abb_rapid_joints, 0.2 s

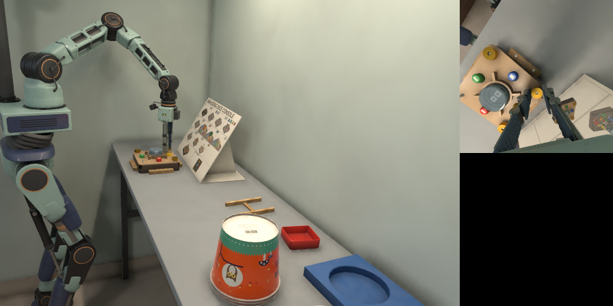R joints -25 60 -53 106 63 51 165, 491 -122 64, -1 0 -100, 72 69 -1, 29. Torso joints 415. Base. Camera -204 -1501 543, 58 76 -31, 81 -59 7
MoveAbsJ [-24.7,59.5,-53.2,106.2,63.0,50.6,165.0], vmax, fine, tool0;
g_MoveTo 29.2;
Set_torso [415.3];
Set_base [0.0,0.0,0.0];

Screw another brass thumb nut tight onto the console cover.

MoveAbsJ [-24.9,59.6,-53.3,106.2,62.9,50.6,165.4], vmax, fine, tool0;
g_MoveTo 40.6;
Set_base [0.0,-0.1,0.0];
